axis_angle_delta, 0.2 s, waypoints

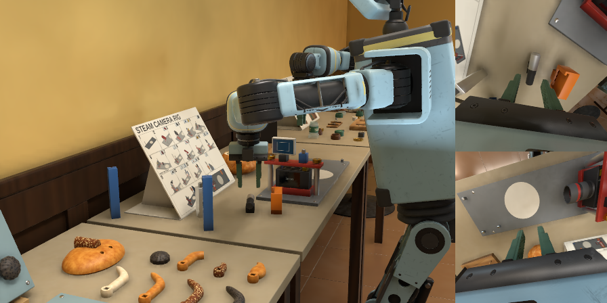R 367 -219 1059, 0 1 -100, -1 100 1, 27. L 409 195 940, -1 -1 -100, -95 -30 1, 42. Base. Camera -127 1586 1376, 39 -89 -22, -92 -39 -2

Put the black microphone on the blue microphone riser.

right position: 0.0 0.0 0.0
left position: 0.0 0.0 -0.7; rotation: 0.44 -0.80 -0.40 0.3
base: 0.0 0.0 0.0
